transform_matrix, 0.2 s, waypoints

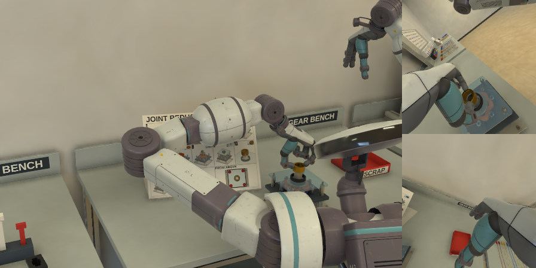R 720 -221 459, 0 0 -100, 100 0 0, 119, tips 21 -13 152, 30 130 154, 6 130 155. L 593 -1 150, 1 -3 -100, -18 98 -3, 21, tips 24 -30 133, 25 -85 135, 9 -56 79. Base. Camera -960 575 959, 91 -14 -39, -14 -99 2
right matrix: 0.000 1.000 0.004 0.720 1.000 0.000 -0.001 -0.221 -0.001 0.004 -1.000 0.459; gripper: 0.119; thumb: 0.021 -0.013 0.152; index: 0.030 0.130 0.154; middle: 0.006 0.130 0.155
left matrix: -0.984 -0.177 0.009 0.593 -0.177 0.984 -0.025 -0.001 -0.004 -0.027 -1.000 0.150; gripper: 0.021; thumb: 0.024 -0.030 0.133; index: 0.025 -0.085 0.135; middle: 0.009 -0.056 0.079
base: 0.000 0.000 0.000

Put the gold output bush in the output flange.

left matrix: -0.984 -0.177 0.009 0.594 -0.177 0.984 -0.026 -0.002 -0.004 -0.027 -1.000 0.151; gripper: 0.005; thumb: 0.025 -0.035 0.131; index: 0.026 -0.079 0.133; middle: 0.009 -0.055 0.080
